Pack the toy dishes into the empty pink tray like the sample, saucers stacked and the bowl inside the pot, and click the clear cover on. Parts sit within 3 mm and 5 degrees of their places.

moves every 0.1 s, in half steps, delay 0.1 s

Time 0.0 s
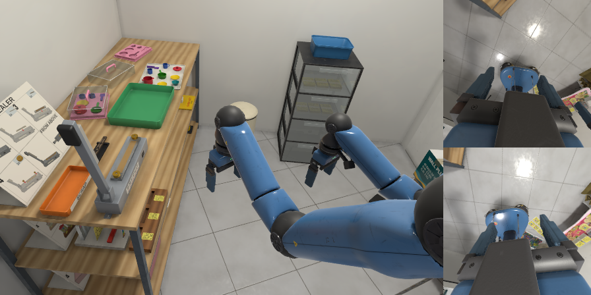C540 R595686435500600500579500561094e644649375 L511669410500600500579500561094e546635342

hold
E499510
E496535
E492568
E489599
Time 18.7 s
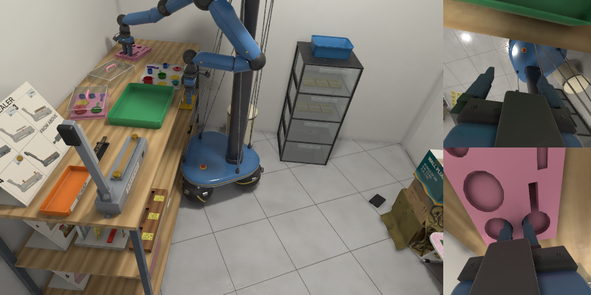C540 R350721745500600500594500466026e422633726 L469712601500600500509500600094e548650593

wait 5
R498500501
hold
hold
hold
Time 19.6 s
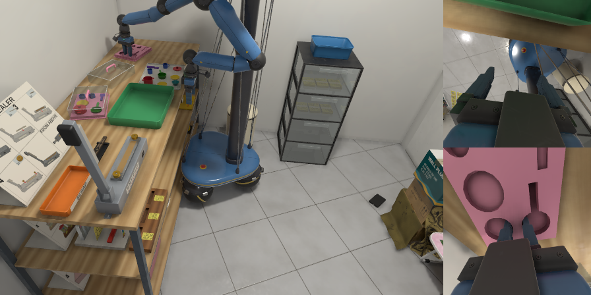C540 R349721745500600500594500466026e421631726 L469712601500600500509500600094e548650593

R500480496
R504464488
R518464465
R530470441500500500500
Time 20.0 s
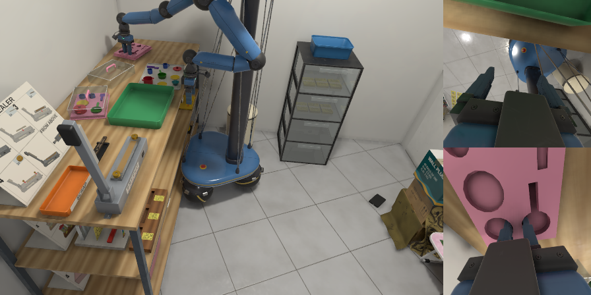C540 R350717744500600500594500466026e424637724 L468712601500600500509500600094e548650593

R537482425
R537492419
R531500432 L500500500
R522500453
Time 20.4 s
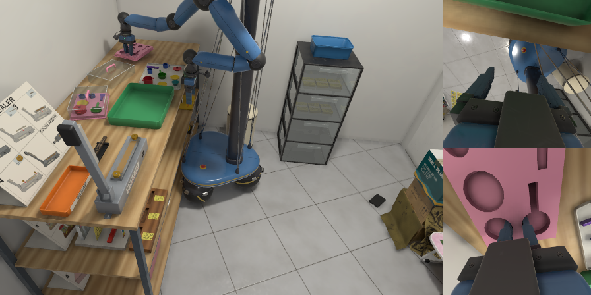C540 R357713726500600500594501466026e437653714 L469712601500600500509500600094e548650593

R511500474
hold
hold
hold
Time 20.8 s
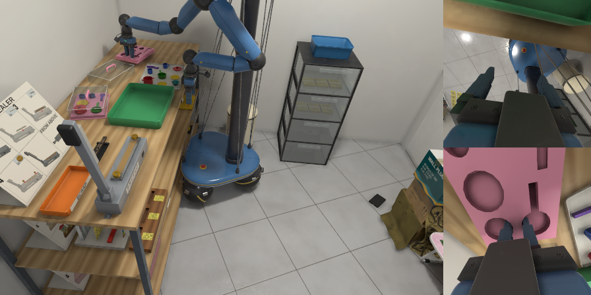C540 R359713722500600500594500466026e439654713 L469712601500600500509500600094e548650593

R500512500
R502526499
R502528499
R500524500
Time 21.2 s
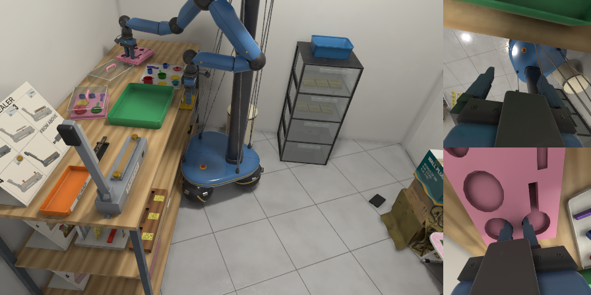C540 R360716722500600500594500466026e439654713 L469712601500600500509500600094e548650593

R500518500
R500512500500500500519
R500506500
hold
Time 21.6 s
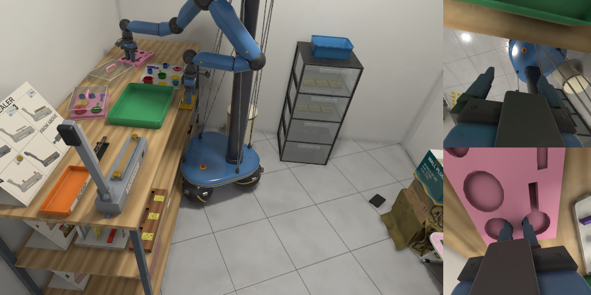C540 R359721722500600500594500466025e438654713 L469712601500600500509500600094e548650593

R500500500
hold
hold
hold
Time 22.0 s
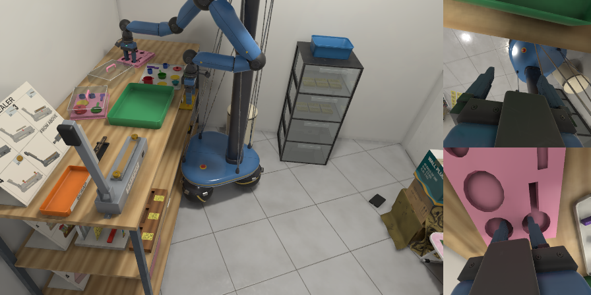C540 R359721722500600500594500466045e438654713 L469712601500600500509500600094e548650593

hold
R502478499
R502454495500496500504
R507438469500474500500
R518436441500448500512
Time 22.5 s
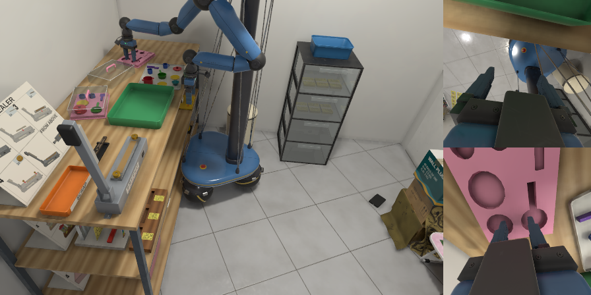C540 R360716721500600500594500467045e439655713 L469712601500600500509500600094e548650593

R525454421500432500500
R529478411500424500518
R534494411500422500500
R535500420499424498510
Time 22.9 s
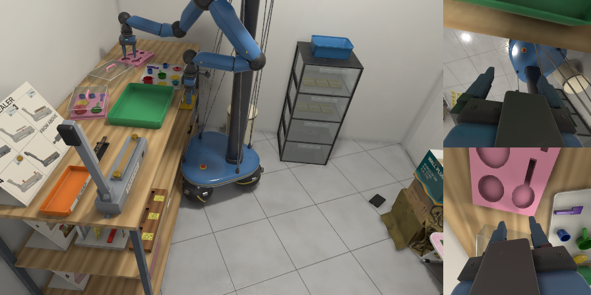C540 R364706705499600500599501515057e444658706 L469712601500600500509500600094e548650593

R537502425499424498500
R538500427500424500500
R539500431500424500500
R544500431499422498500
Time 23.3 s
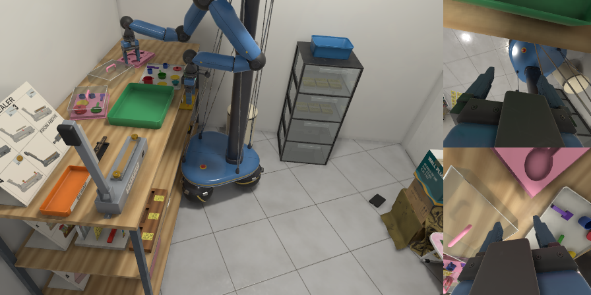C540 R372706688499600500574500567067e450662700 L469712601500600500509500600094e548650593

R546500432500424500500
R549500433500424500500
R555500433499424498500
R560502433499424498500
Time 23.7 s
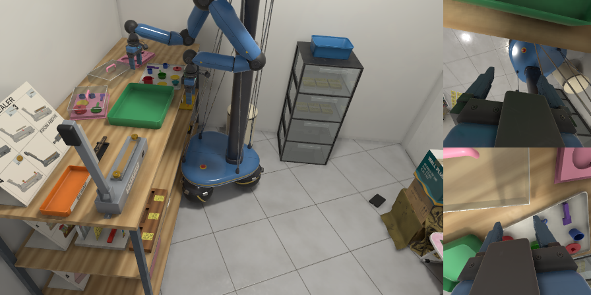C540 R382706672499600500523500597067e457665695 L469712601500600500509500600094e548650593

R568506432500426500500
R569510434500432500500
R555516450500450500500
R536520471499470498500
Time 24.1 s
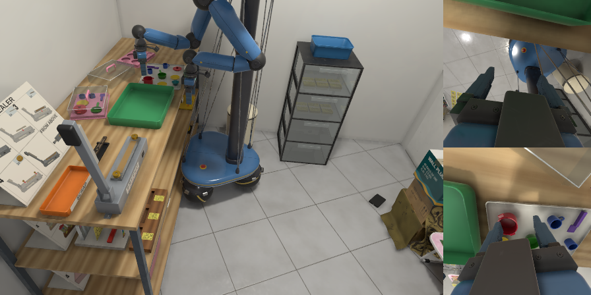C540 R398707656499600500463499593067e467669691 L469712601500600500509500600094e548650593

R516512487499486498500
hold
R498500501
hold
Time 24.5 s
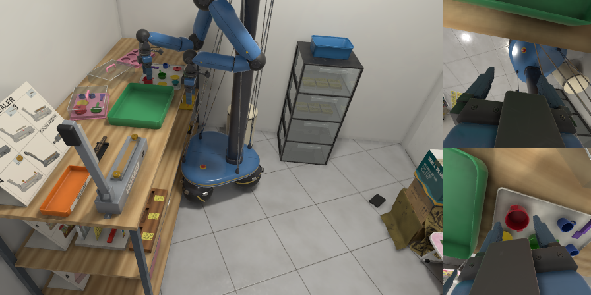C540 R401710653500600500454500589067e469669691 L469712601500600500509500600094e548650593

R500502500
R500514500500498500500
R500528500500496500500
R502528499500496500500
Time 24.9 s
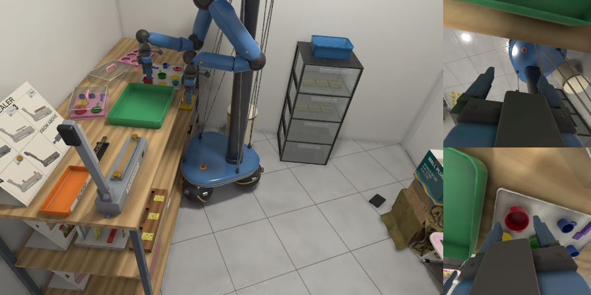C540 R401712653500600500453500588067e469669691 L469712601500600500509500600094e548650593

R500522500
R500512500
hold
hold
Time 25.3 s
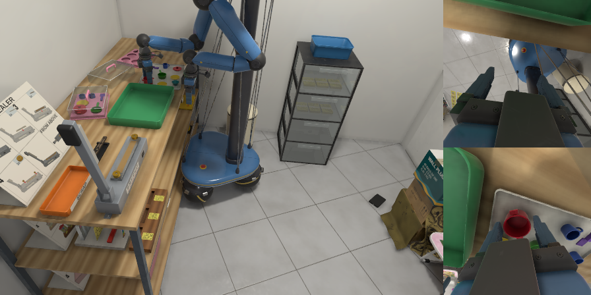C540 R401716653500600500452500588067e470670692 L469712601500600500509500600094e548650593

R500498500500500500483
hold
hold
R500500500
hold
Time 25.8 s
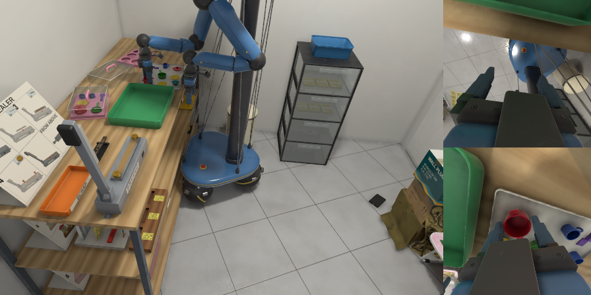C540 R401716653500600500452500588055e470670692 L469712601500600500509500600094e548650593

hold
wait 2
R500480500
R500460500
R500446500
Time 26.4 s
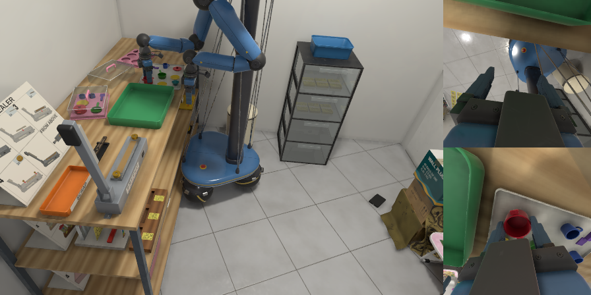C540 R401713653500600500452500588055e469669691 L469712601500600500509500600094e548650593

R496444506
R469460542500494500500
R441480579500486500500
R429490597500478500500
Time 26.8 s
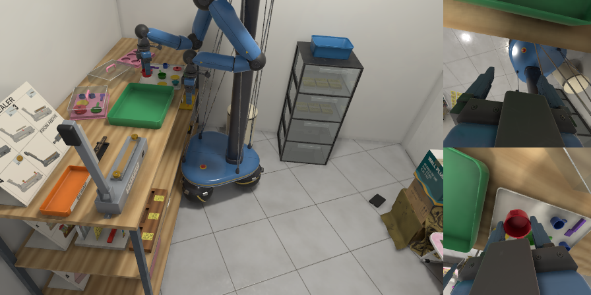C540 R398704657500600500450500587055e466669692 L469712601500600500509500600094e548650593

R427490602500472500500
R425492603501468502500
R425498603503466501500
R425500603503464501500
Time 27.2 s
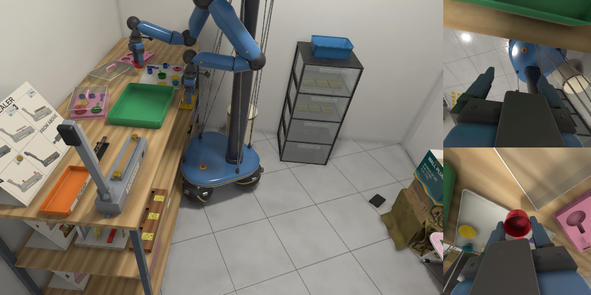C540 R380702682500600499431501573055e454664699 L468712601500600500509500600094e548650593

R425498603501462502500
R425500603501464502500
R427502602501466502500
R428504600501468502500
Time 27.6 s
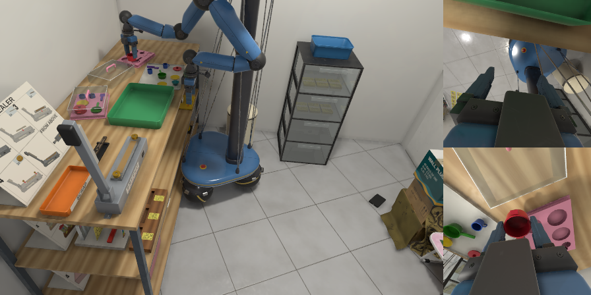C540 R364702705500600499414501551055e441656707 L469712601500600500509500600094e548650593

R431508592501474502500
R450516569503482501500
R469522542503488501500
R486514519
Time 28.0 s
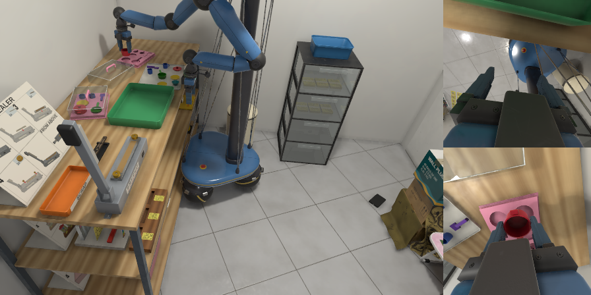C540 R352705723501600500407501536055e430646714 L468712601500600500509500600094e548650593

hold
R499500498
hold
hold
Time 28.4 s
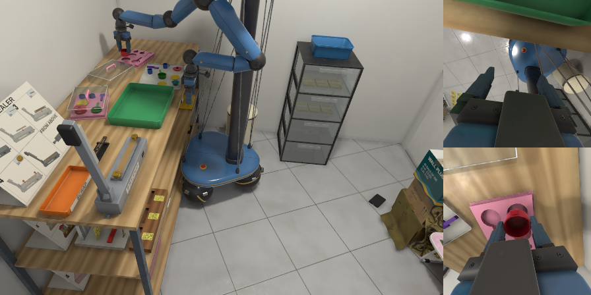C540 R351706725500600500406500534055e430646715 L469712601500600500509500600094e548650593

hold
hold
R500516500
R501532502
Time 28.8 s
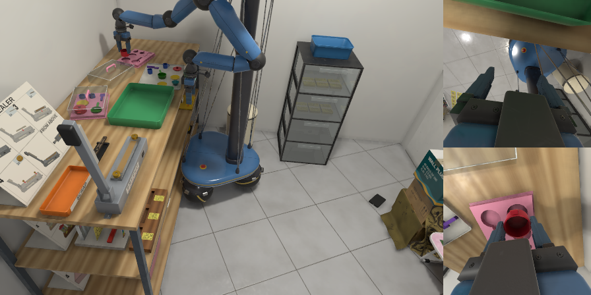C540 R350706725500600500406500534055e430646715 L469712601500600500509500600094e548650593

R501536502
R498532501
R498526501
R500518500501500502510
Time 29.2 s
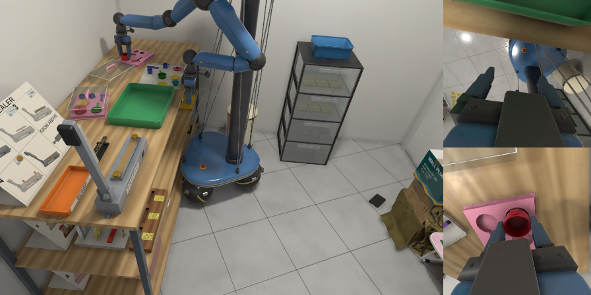C540 R350714725500600500406500534055e429645715 L469712601500600500509500600094e548650593

R500508500500500500507
hold
hold
hold
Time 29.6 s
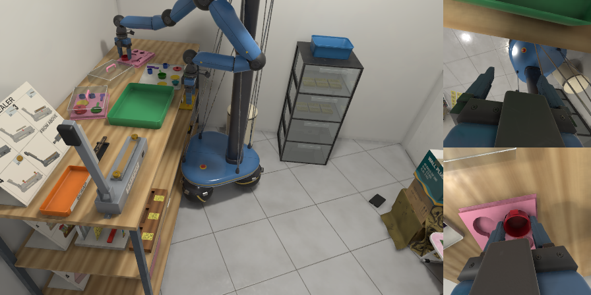C540 R350716725500600500406500534065e428644715 L469712601500600500509500600094e548650593

hold
R502500499
hold
hold
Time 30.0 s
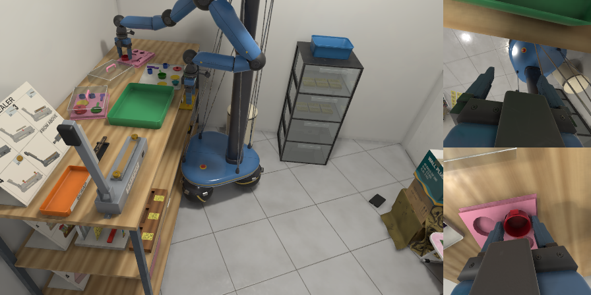C540 R351716725500600500406500534062e429644715 L469712601500600500509500600094e548650593

hold
R500478500
R505460496
R534466471
R571482446500500500497
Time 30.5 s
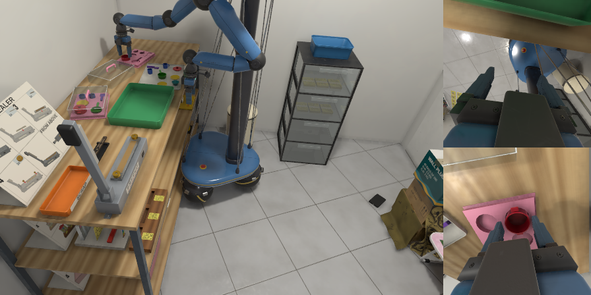C540 R351711724500600500406500534062e430646715 L468712601500600500509500600094e548650593

R593492431
R603498423
R604502420
R604504420499500498497
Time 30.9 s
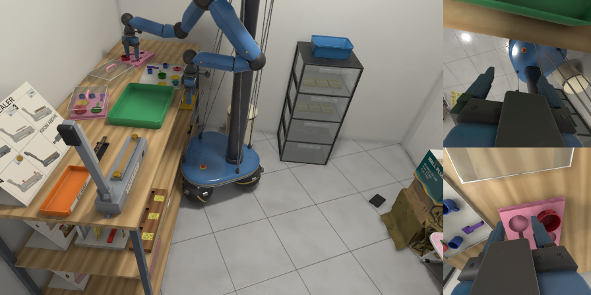C540 R369709710499600500406499534059e448661708 L469712601500600500509500600094e548650593

R603504423
R603502423
R604502420
R604502420
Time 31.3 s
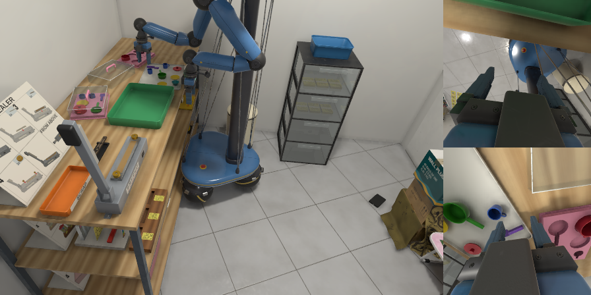C540 R394709690499600500406499534056e473672702 L469712601500600500509500600094e548650593

R603502423
R603504423
R602506421
R602506421
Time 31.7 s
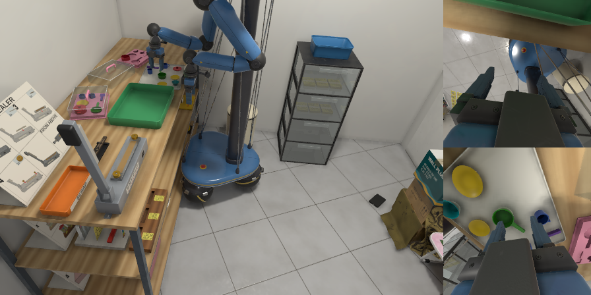C540 R413709675499600501406499534056e485674702 L469712601500600500509500600094e548650593

R601504423
R594502428
R575502444
R550500463
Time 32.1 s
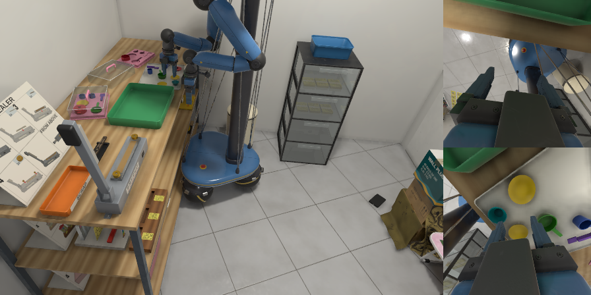C540 R435710658499600501406499534056e495675705 L469712601500600500509500600094e548650593

R524500480
R508502493
hold
hold
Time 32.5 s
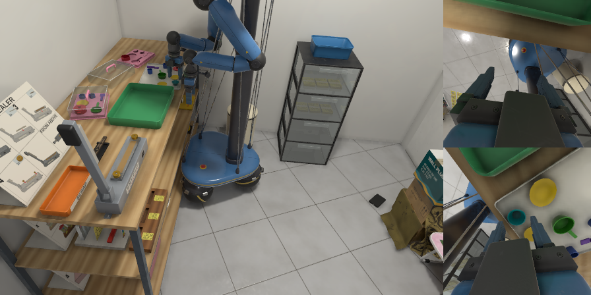C540 R442710653500600500406500534056e496675706 L469712601500600500509500600094e548650593

R500518500
R501534497500498500500
R501532497
R500524500
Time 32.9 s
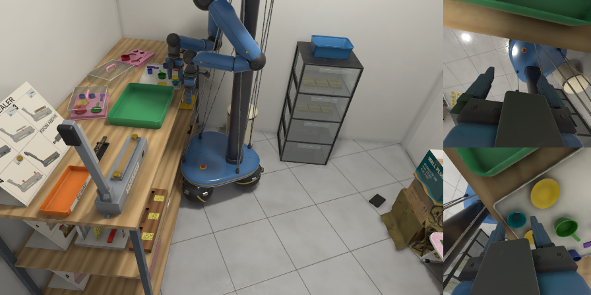C540 R442715652500600500406500534056e497675707 L469712601500600500509500600094e548650593

R500514500
hold
hold
R500500500498500501483
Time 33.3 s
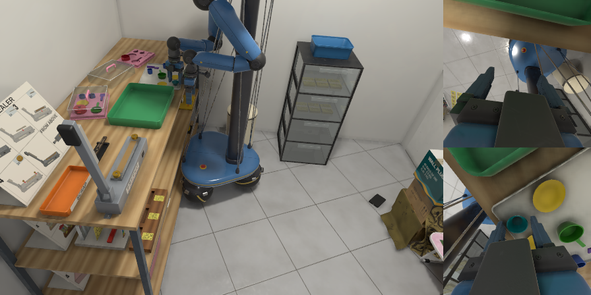C540 R442717652500600500406500534056e497675708 L469712601500600500509500600094e548650593

hold
hold
hold
hold
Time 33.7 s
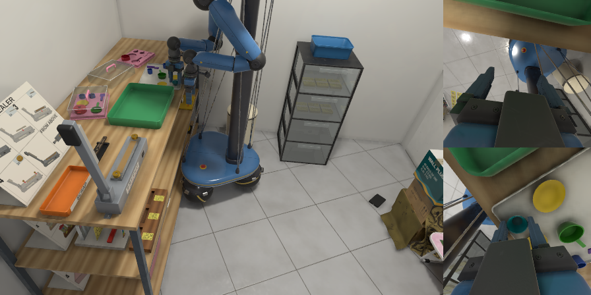C540 R442717652500600499406500534044e497675708 L469712601500600500509500600094e548650593

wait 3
R495476504
R485454512502500499500
R454462536
R420480560
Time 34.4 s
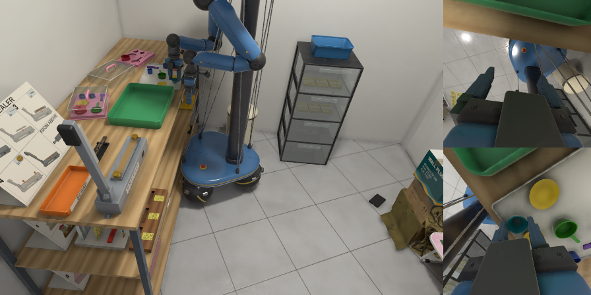C540 R439711655500600500406500533044e495675706 L469712601500600500509500600094e548650593

R406492572
R401496576
R400494578
R400492578
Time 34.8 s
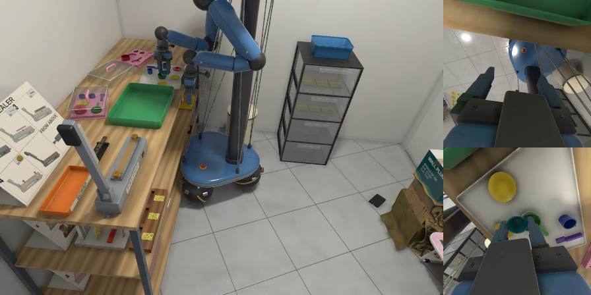C540 R421709668501600499406501534044e489674703 L469712601500600500509500600094e548650593

R401490576
R401490576
R399492577
R397496577
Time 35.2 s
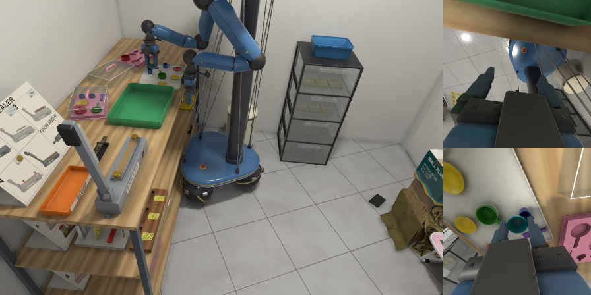C540 R400707686501600500406501534044e474672702 L469712601500600500509500600094e548650593

R399500577
R399500577
R399498577
R399498577
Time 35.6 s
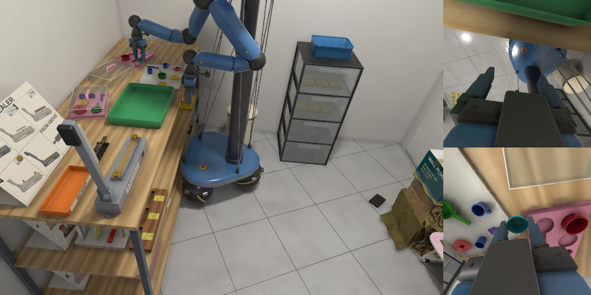C540 R378707703501600500406501534044e455665705 L469712601500600500509500600094e548650593

R403500575
R408500571
R429498554
R454498536
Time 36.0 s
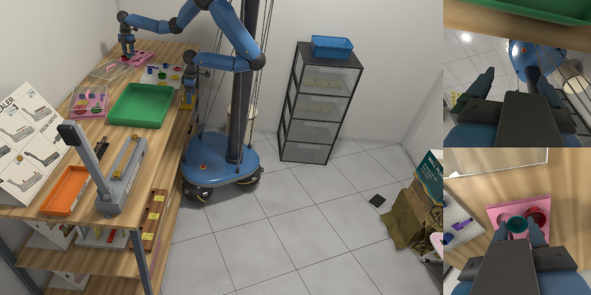C540 R357707720501600500406501534044e436652712 L469712601500600500509500600094e548650593

R477498518
hold
hold
hold
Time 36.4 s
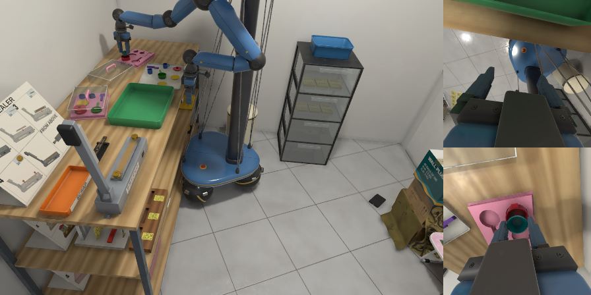C540 R350707725500600500406500534044e430646715 L469712601500600500509500600094e548650593

hold
hold
R499502498
R497502499
